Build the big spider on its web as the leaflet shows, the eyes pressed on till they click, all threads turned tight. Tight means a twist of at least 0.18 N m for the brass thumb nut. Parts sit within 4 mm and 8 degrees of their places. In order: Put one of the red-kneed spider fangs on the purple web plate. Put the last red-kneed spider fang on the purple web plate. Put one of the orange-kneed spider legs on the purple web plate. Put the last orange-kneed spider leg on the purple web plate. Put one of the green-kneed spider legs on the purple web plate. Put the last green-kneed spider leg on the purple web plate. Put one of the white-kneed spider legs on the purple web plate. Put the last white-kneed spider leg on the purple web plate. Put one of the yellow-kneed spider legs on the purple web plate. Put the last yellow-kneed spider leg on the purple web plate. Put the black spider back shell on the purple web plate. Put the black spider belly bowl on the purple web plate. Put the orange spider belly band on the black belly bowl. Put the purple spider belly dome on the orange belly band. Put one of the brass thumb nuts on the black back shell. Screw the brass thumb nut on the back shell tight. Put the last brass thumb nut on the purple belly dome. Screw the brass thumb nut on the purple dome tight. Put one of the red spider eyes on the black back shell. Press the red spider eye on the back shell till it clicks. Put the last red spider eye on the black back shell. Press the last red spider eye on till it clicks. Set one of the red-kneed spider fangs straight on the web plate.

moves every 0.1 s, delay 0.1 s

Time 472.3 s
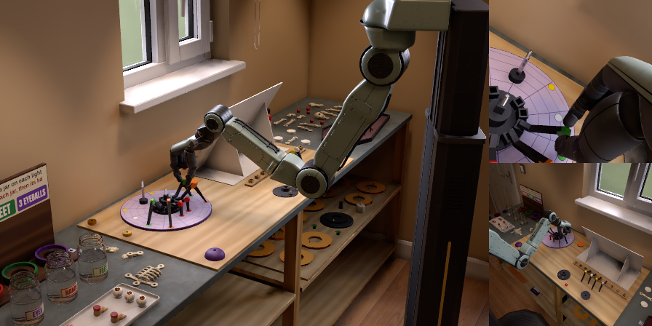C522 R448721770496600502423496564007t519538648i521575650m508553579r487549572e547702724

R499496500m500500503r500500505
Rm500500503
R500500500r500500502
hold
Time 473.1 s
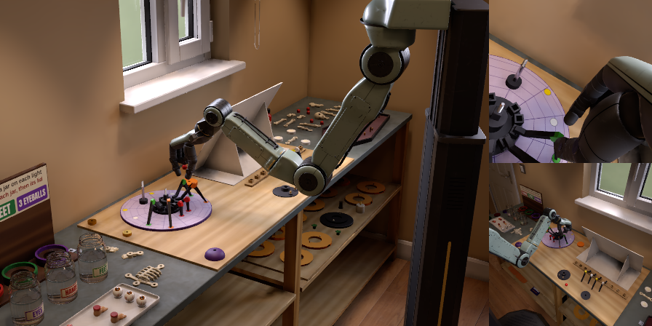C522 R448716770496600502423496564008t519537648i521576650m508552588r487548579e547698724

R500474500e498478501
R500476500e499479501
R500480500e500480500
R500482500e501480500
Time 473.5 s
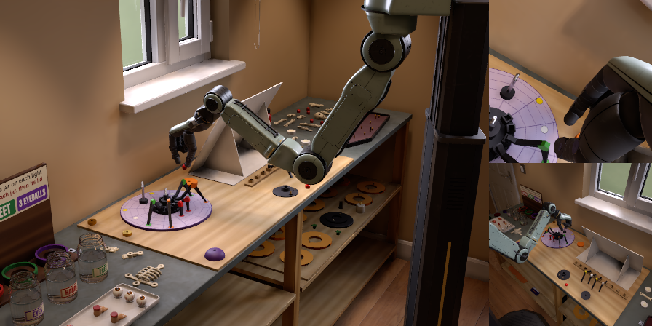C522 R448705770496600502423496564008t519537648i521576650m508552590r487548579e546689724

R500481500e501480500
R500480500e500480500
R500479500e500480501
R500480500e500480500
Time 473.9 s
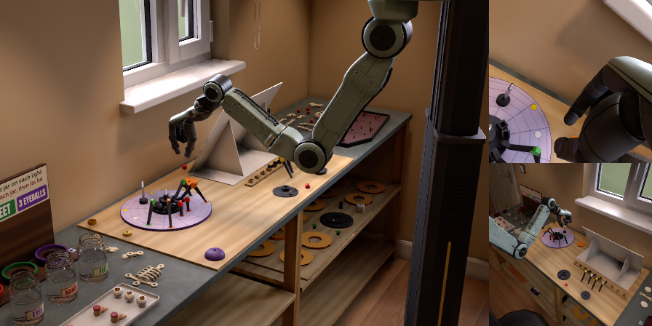C522 R448695770496600502423496564008t519537648i521576650m508552590r487548579e546680724

R500481500e501480500
R500480500e501480500
R500480500e500480500
R500484500e502481500
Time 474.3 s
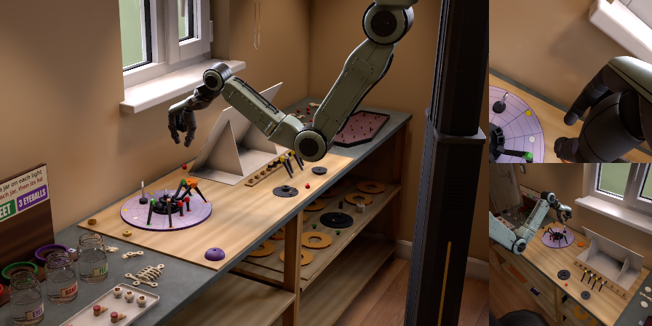C522 R448688770496600502423496564008t519537648i521576650m508552590r487548579e546671724

R500490500e503485499
hold
hold
hold
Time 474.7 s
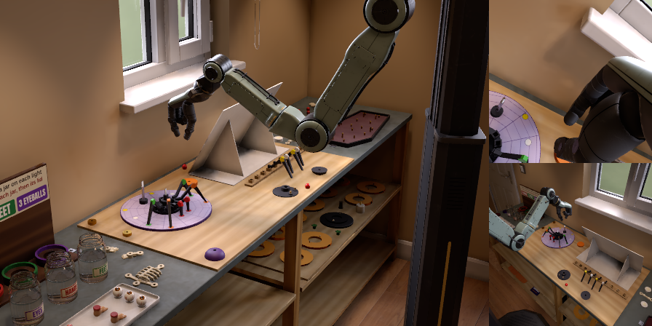C522 R448684770496600502423496564008t519537648i521576650m508552590r487548579e547667724

hold
hold
R510503501
R521508503500498501500
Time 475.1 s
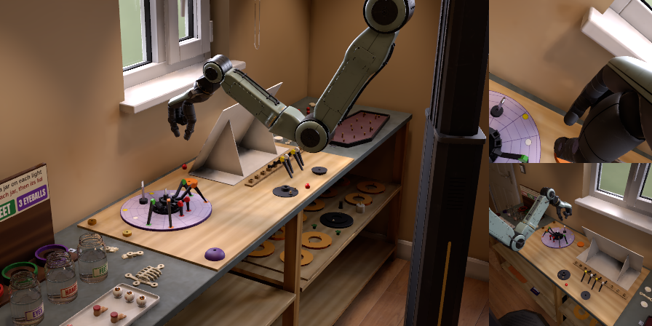C522 R449685770496600502423496564008t519537648i521576650m508552590r487548579e548668724

R534515508500492502500
R544520513501486501500
R549521518502481501500
R550520522502478501500
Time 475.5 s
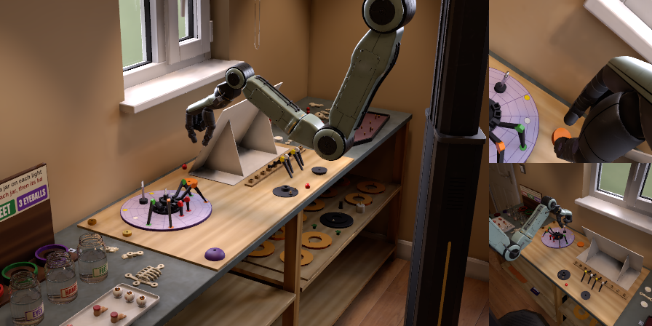C522 R467693775494600503412493548008t519537648i521576650m508552590r487548579e565674722

R549518525501478501500
R547515528501477500500
R545512530502476499500
R544510531502476499500
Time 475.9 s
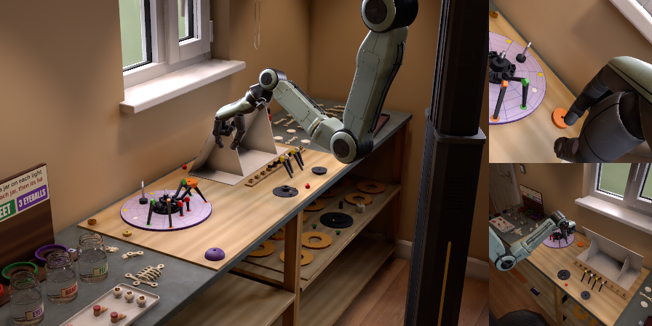C522 R491700789491600503401491509008t519537648i521576650m508552590r487548579e575675724

R544509533502475499500
R543507537502473499500
R544506540502471499500
R543506542503471498500
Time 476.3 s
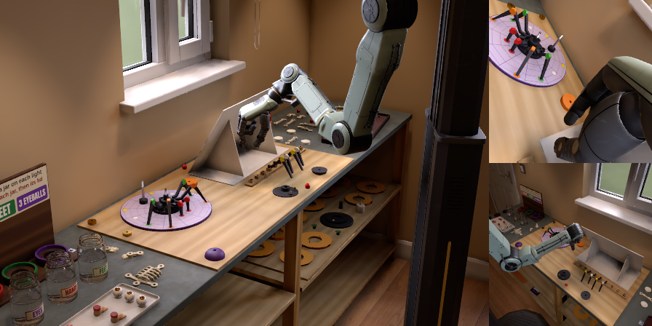C522 R508703802490599503404491474008t519537648i521576650m508552590r487548579e575672738

R542506543504471498500
R538506542504471498500
R535507541505472499500
R532509538505474499500
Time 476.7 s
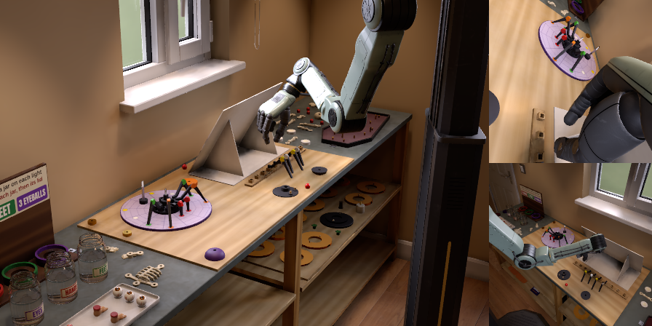C522 R525706821487599505424494435008t519537648i521576650m508552590r487548579e575662759

R527515533505476499500
R521520528506479499500
R513521518505486499500
R506519509503494499500
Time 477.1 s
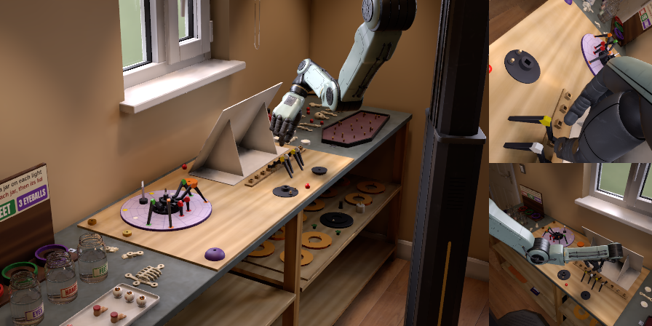C522 R535714833485598508447499415008t519537648i521576650m508552590r487548579e574652773

R502512503501498499500
hold
hold
hold
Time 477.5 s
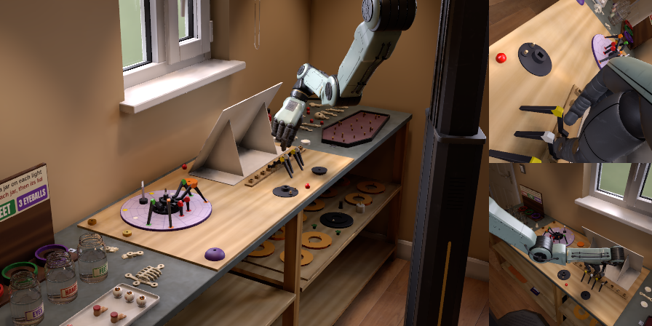C522 R535717834485599509448500415008t519537648i521576650m508552590r487548579e574651774

R500507499
R500514499501501500500
R500517500
R500516500
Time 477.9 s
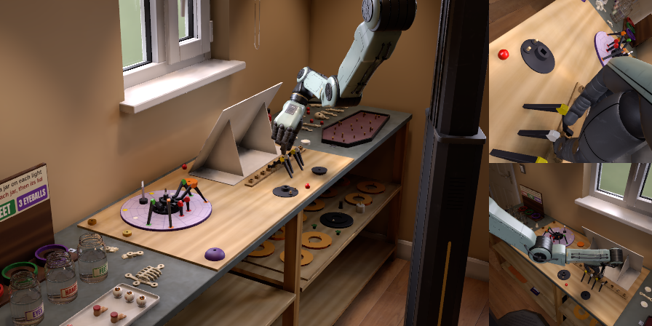C522 R535723833485598509447500415008t519537648i521576650m508552590r487548579e574651774

R500512500
R500509499
R500505500t500504500i500496500
R500502500
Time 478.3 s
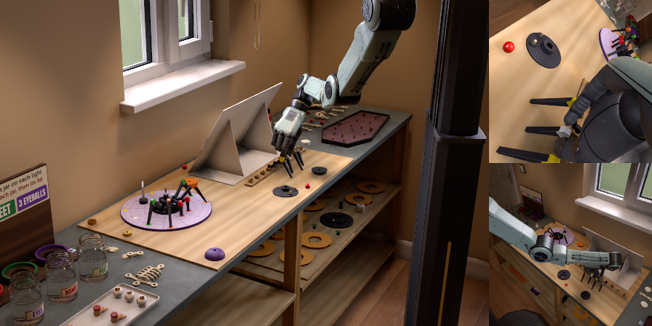C522 R535727834485598510447500415006t519539648i521574650m508552590r487548579e574650775

Ri500496500
Rt500503500i500496500
Rt500503500i501496500
Ri501496500
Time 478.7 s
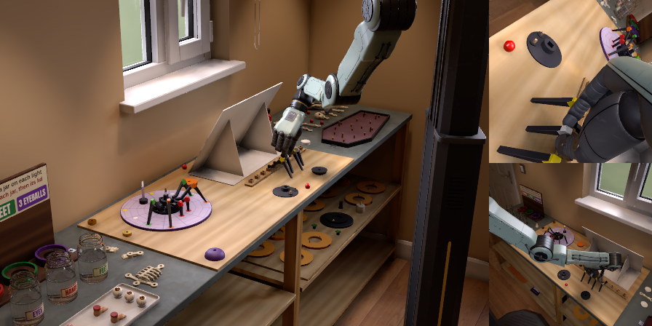C522 R535727834485598510447500415000t520542648i521570650m508552590r487548579e574650775

Rt500503500i501496500
Rt500503500i500496500
R500496500t500501500i500499500
R500491500t500504498i500496498m500500498r500500499
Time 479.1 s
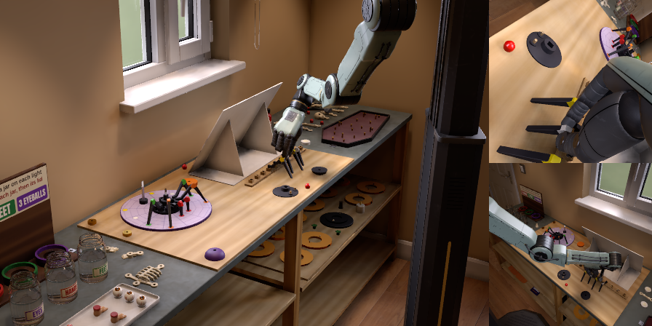C522 R535726834485598510447500415000t520543649i522568651m508552590r487548579e574650775

R500488500t501508497i501492497m500499496r500500496
R499486498t501509497i501491497
R498481494500503499500m500500496r500500496
R498476489500506499500m500500496r500500497
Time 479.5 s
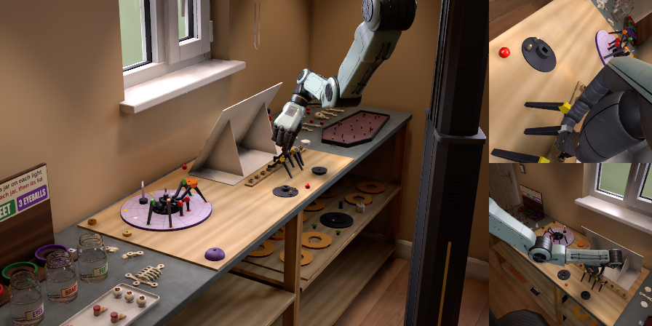C522 R535720833486598510446501416000t519544648i522567650m508552585r487548575e574653772

R496478483501511499500m500500496r500500497
R493483479501515499500m500500496r500501497
R491487477500517499500
R489488476500518499500m500500496r500501497
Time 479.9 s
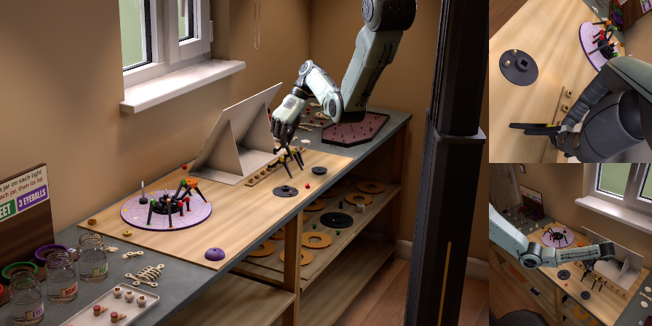C522 R532711823491599514427503431000t519544648i522566650m508552580r487549571e576662759

R486488471500520498500
R483488466500521498500m500501497r500501497
R477488461500523498500
R471488454500525497500
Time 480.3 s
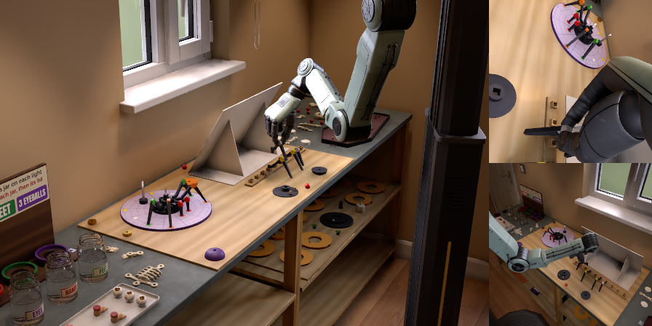C522 R524705808500599516409507459000t519544648i522566650m508553577r487550568e577671741

R465488450500525497500m500501499r500502499
R462489450499524498500
R461491453499522499500
R460492456499520499500
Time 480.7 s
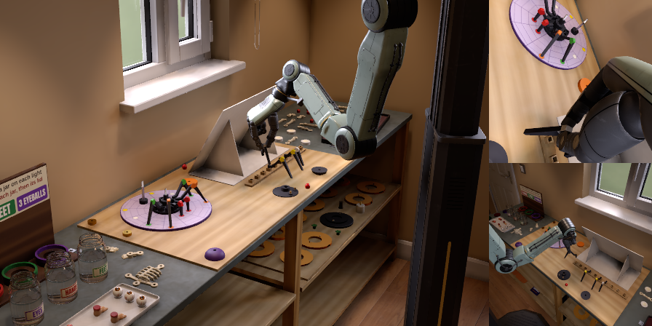C522 R509701789509599515401510490000t519544648i522566650m508554576r487552567e577676724

R460493458498518499500
R458494460498517500500
R456494460498516500500
R453495461498516500500
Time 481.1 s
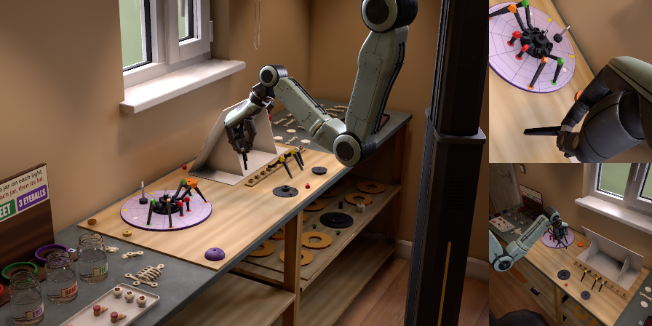C522 R491698770514599509402512516000t519544648i522566650m508554576r487552567e573676718

R451497462497516500500
R448497464497515501500
R447499467498515501500
R446501469498515501500
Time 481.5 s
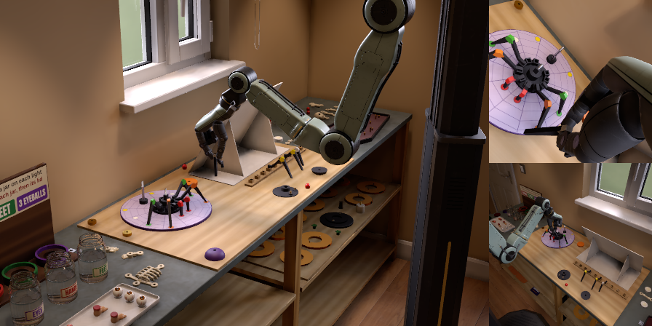C522 R468697754516599502409514539000t519544648i522566650m508554576r487552567e560673718

R444503472498516502500
R442505476498517502500
R444508481498517503500
R449511488499516503500
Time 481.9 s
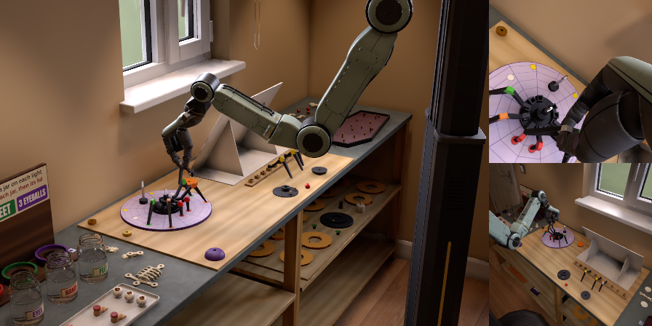C522 R443699743514599495421514560000t519544648i522566650m508554576r487552567e541666716

R455514493499515503500
R460516497499515503500
R467518501499515503500
R472520504500514503500
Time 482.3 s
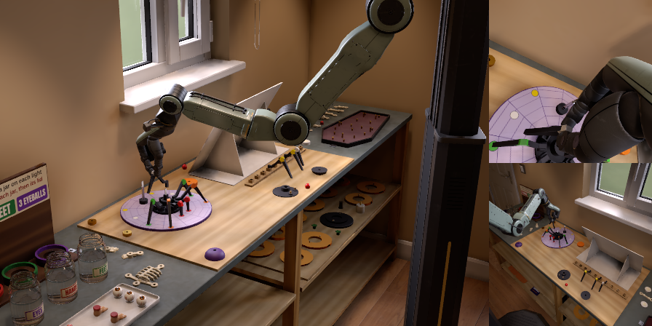C522 R425706741510599491436513576000t519544648i522566650m508554576r487552567e526656715

R480521505500510502500
R489519505500505501500
R497512504500502501500
R500504503
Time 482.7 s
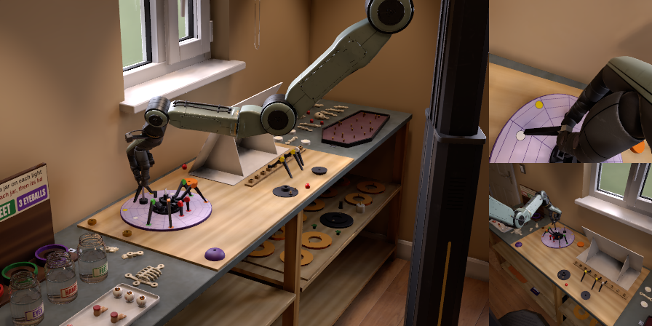C522 R418714742508599490444512582000t519544648i522566650m508554576r487552567e520651715

hold
hold
hold
hold
hold
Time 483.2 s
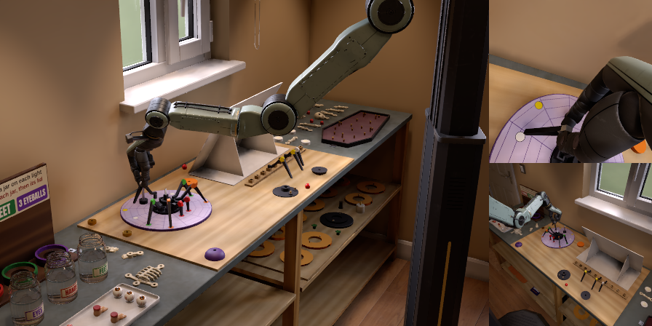C522 R418714743507599490444512582000t519544648i522566650m508554576r487552567e520651715

hold
R500500501
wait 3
R500505499501499501500
R500509499502497502500
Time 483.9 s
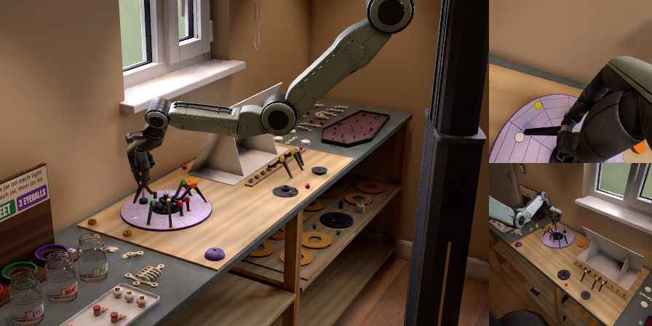C522 R418716743506599492443511581000t519544648i522566650m508554576r487552567e521651715

R501510499
R500509500501499501500
R500508500
R501506500
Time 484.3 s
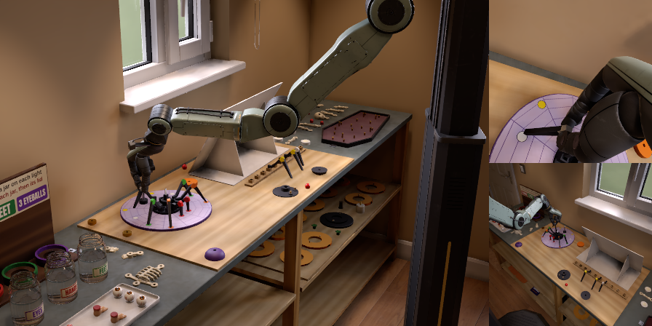C522 R418719743505600493441509580000t519544648i522566650m508554576r487552567e522652714

R500504500
R500503501
R499501502
R499501503
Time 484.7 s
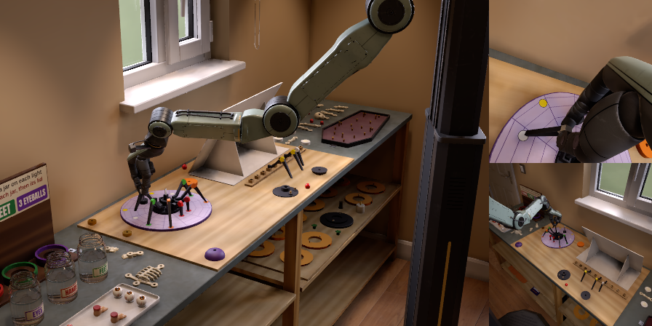C522 R418720743505600493441509580000t519544648i522566650m508554576r487552567e522652715

hold
R500500502
R501500502
R502500502
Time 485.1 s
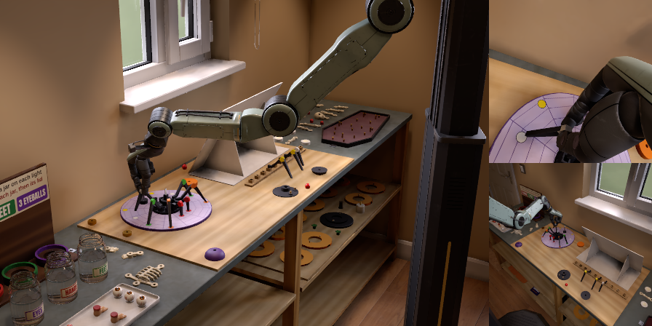C522 R418720744505600493441509580000t519544648i522566650m508554576r487552567e521652715

R502501502
R502502500501500500500
R501505495507501499500
R500508490513500498500
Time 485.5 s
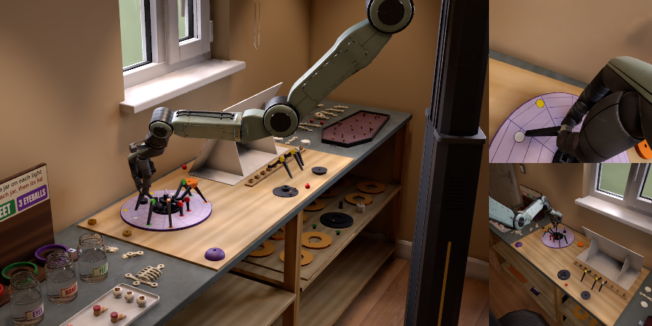C522 R419721744506600497442506581000t519544648i522567650m508554576r487552567e522652714

R499509487516499498500
R499509487515499498500
R499506492509499499500
R499504498
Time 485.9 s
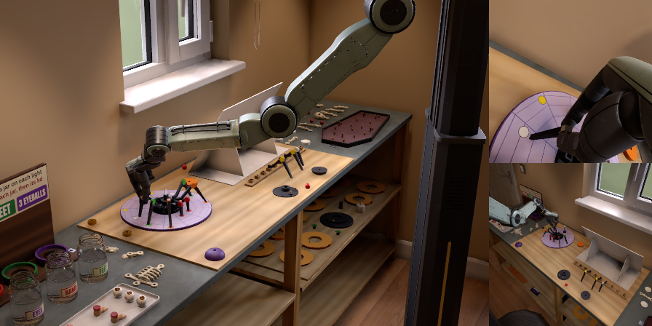C522 R418724740509598517441491580000t519544648i522567650m508554576r487552567e519650707

R500504500
R500503500500500500500
hold
Rt503508498
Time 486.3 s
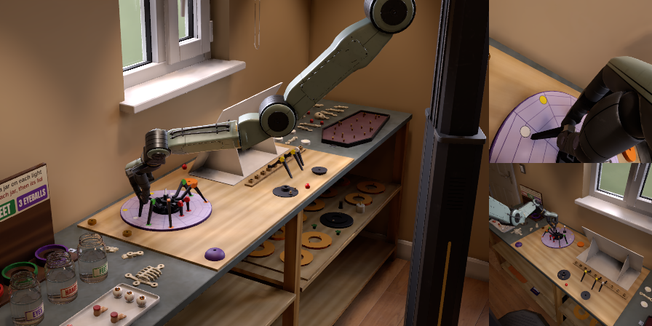C522 R418725740509598517441491580000t519544648i522567650m508554576r487552567e518650707

R501500500
R501495501
R500490501
R500486500
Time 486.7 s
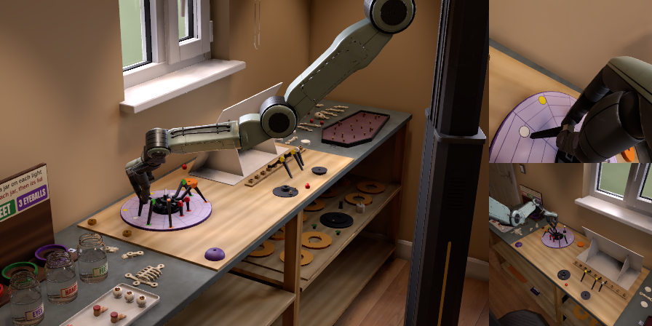C522 R418722740509598517441491580000t520544648i522567650m508554576r487552567e519651707

R500483500499501501500
R500482503492503503500
R500483506485504506500
R501489508481505508500
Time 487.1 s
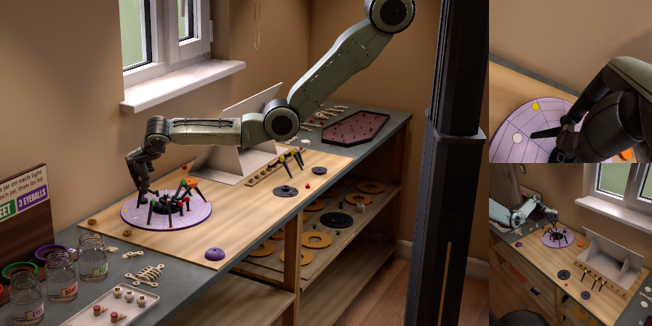C522 R418715741502600502445499583000t520544648i522567650m508554576r487552567e523653710

R501496508480504509500
R501500506484503508500
R501502503489502505500
hold
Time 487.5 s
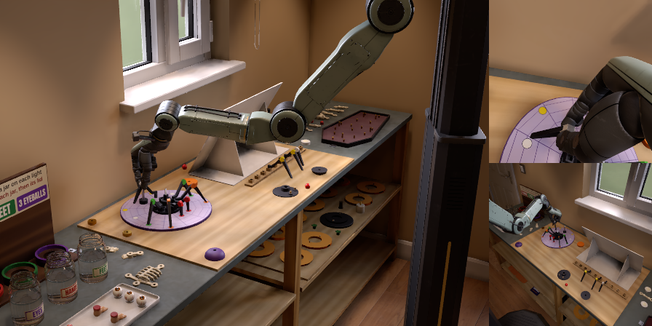C522 R418715742492598482447511584000t520544648i522567650m508554576r487552567e527657716

R500501500499500501500
hold
hold
R500504501499498500500
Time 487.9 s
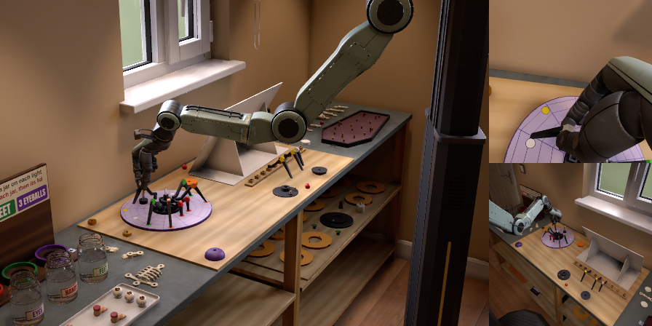C522 R418715742491598481447512584000t520544648i522567650m508554576r487552567e528657716

R500508502499497500500
R500510502500498500500
R501510500500499500500
R500507500
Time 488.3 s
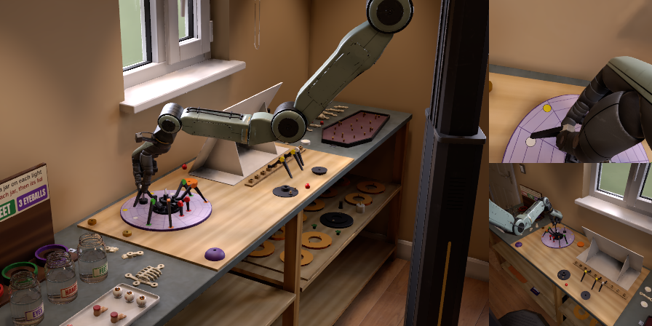C522 R418719742492598480445512582000t520544648i522567650m508554576r487552567e528657717

R500505500
R500504500
R500503500
R499502501
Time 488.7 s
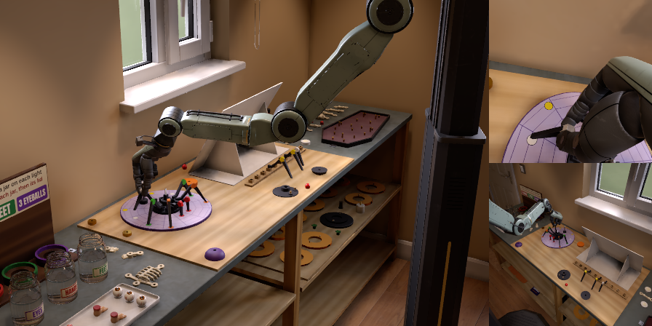C522 R418721743492598480445512582000t520544648i522567650m508554576r487552567e528657717

R499501502
R500500503
R500500502
R501500502
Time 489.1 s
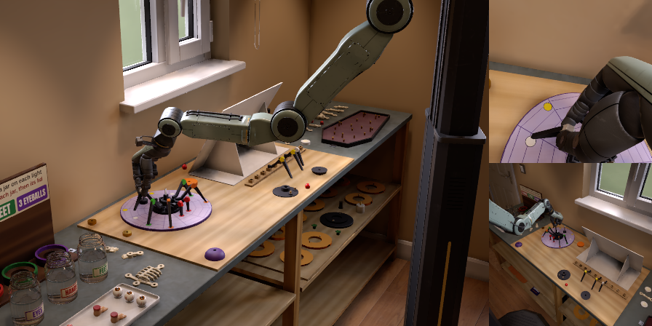C522 R418721744492598480445512582000t520544648i522567650m508554576r487552567e528657717

R502501502
R502501501
R502501500501500500500
R501504496507500499500
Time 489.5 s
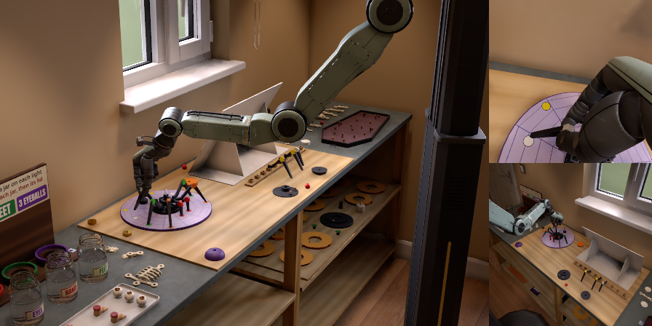C522 R419722744492598480445512582000t520544648i522567650m508554576r487552567e528657717

R500506491513500498500
R499509488516499498500
R499510488516499498500t500508498i501491497
R499507492510499499500
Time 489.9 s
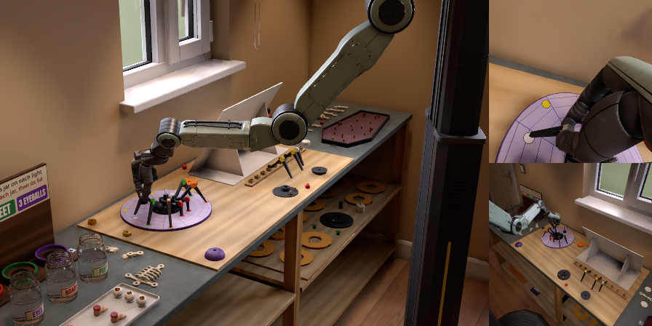C522 R419725741495600502444496583000t520544648i522567650m508554576r487552567e527657711

R500504497
hold
hold
R500501501500502500500
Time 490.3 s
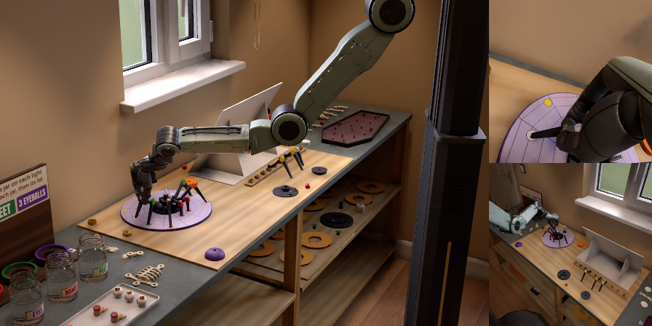C522 R418726740495600504444494582000t520544648i522566650m508554576r487552567e527657710

R499501501500504500500t501506498i501494498
Rt500502499i500498499
R500502501t500499500i500501500
hold
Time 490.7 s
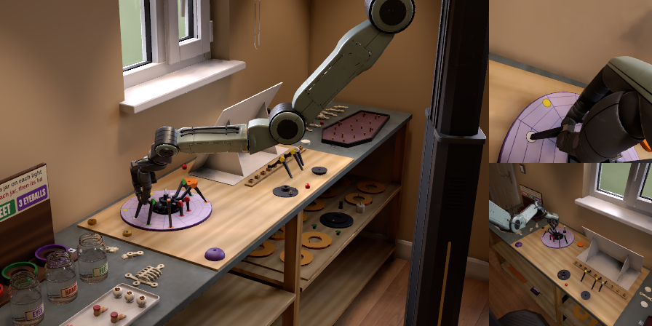C522 R418726740495600505447494584000t519543648i522567650m508554576r487552567e525656710

R500500500t500499500i500501500
Rt500499500i500501500
R500498500t500497500i499503500
R500496500t500494500i499507500m500499503r500498503
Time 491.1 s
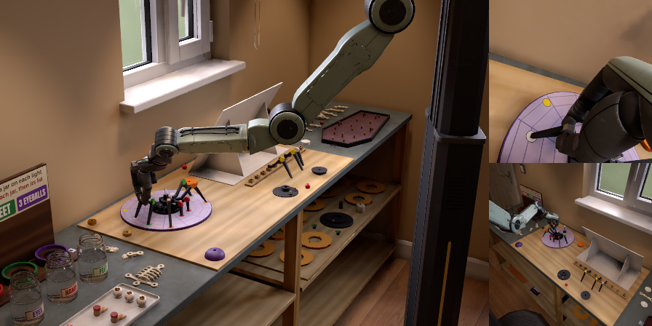C522 R418726740495600505447494584001t519541648i522569650m508554576r487552567e526656710

R500494500i499507500m500497505r500497507
R500488500t500497500m500499509r500497508
R502482501m500501506r500498508
R512478505500502499500m500500504
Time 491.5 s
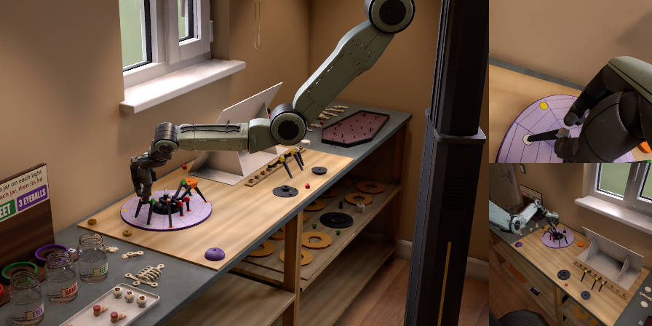C522 R419721740495600505447494584008t519537648i521576650m508552584r487548576e527657710

R524476511499504499500m499500503r500500504
R537476518498509498500
R548479525498514497500m500500503
R553483528499516496500m500500503
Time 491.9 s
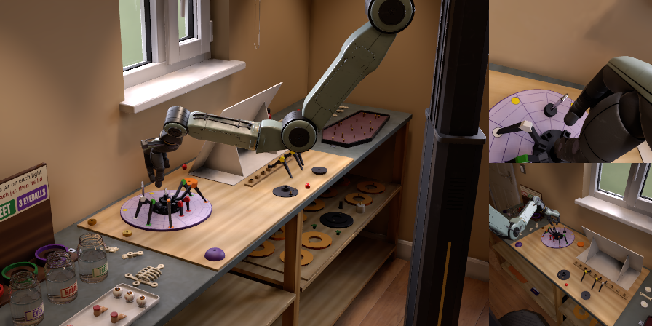C522 R434711747498600503458496591008t519537648i521576650m508552587r487548580e537664711

R555487530499517496500
R555490532499517497500
R554493534499517497500
R554495536498517496500
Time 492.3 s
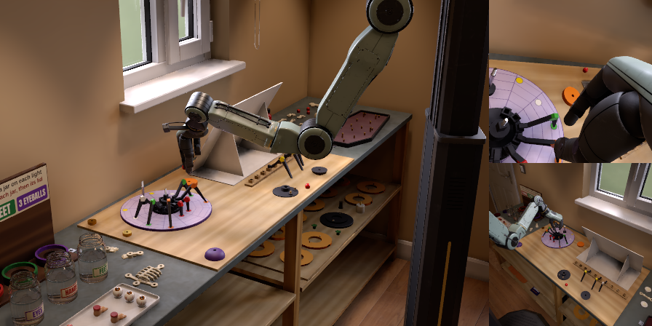C522 R458706761501600501481500598008t519537648i521576650m508552589r487548580e549670714

R553497537498516496500
R553499539499516497500
R553500539500515497500
R552501540500515497500
